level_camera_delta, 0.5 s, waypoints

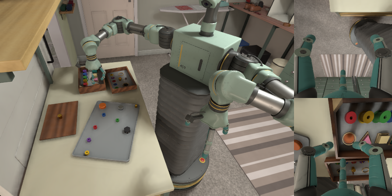R -322 677 949, 0 100 0, 25 0 97, 57, tips 0 -37 147, 31 18 147, -32 18 146. L 233 524 391, 0 100 0, -69 0 72, 142, tips 0 82 147, 71 -41 147, -71 -41 147. Base. Camera 764, 2 66 75, 100 -3 0

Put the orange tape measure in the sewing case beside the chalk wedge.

R562508335499506500501t500500500i500500499m499501500 L500500500500500500500 B500500500
